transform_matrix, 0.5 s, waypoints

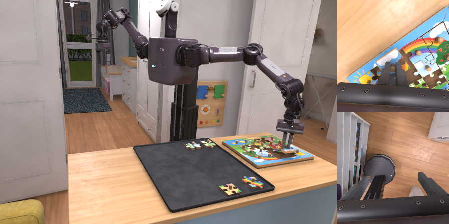R 367 -247 384, 0 0 -100, 0 -100 0, 110. L -79 729 84, 0 0 -100, 49 -87 0, 11. Base. Camera 1079 1181 547, -64 -72 -28, -76 65 5
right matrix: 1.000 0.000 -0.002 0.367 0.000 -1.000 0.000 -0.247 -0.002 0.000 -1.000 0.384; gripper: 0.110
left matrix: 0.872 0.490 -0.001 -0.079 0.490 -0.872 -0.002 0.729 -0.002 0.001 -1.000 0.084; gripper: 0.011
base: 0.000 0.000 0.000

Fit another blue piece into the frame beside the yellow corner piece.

right matrix: 1.000 -0.001 -0.003 0.367 -0.001 -1.000 0.000 -0.248 -0.003 0.000 -1.000 0.384
left matrix: 0.869 0.495 0.000 -0.133 0.495 -0.869 -0.004 0.728 -0.002 0.004 -1.000 0.070; gripper: 0.000
